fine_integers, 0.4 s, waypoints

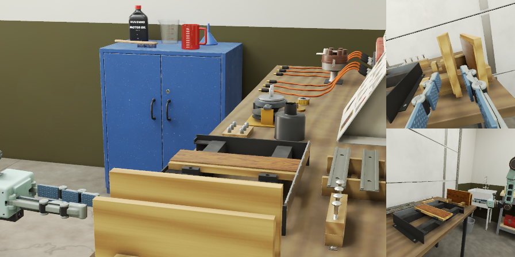R 615 -283 99, 100 -1 -5, -1 -100 0, 41. Base. Camera 1087 -1216 521, -26 93 -26, 96 27 0
61455,-28339,9943,22677,-75,21611,4146,0,0,0

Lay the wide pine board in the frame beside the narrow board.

76976,-28382,10046,22666,-143,21615,4146,9,5,-1
